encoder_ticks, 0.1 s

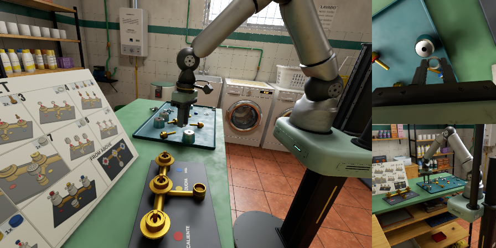R joints -3 34 2 103 -2 43 37, 557 42 955, 0 0 -100, 51 86 0, 27. Torso joints 573. Base. Camera 578 654 1210, -5 -92 -39, -100 2 8
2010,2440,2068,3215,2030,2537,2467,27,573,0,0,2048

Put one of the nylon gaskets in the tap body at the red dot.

1938,2456,2069,3173,2032,2563,2537,0,573,0,0,2048
